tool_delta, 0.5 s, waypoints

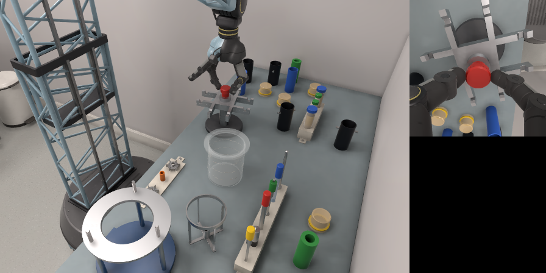R 71 569 931, 0 100 0, -83 0 56, 33, tips 0 -28 176, 30 120 161, 0 27 179, -30 121 160. Base. Camera 746, 0 65 76, 100 0 0

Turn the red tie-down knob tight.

R500499500499500602481t500529488i500490508m500456479r500489508 B500500500
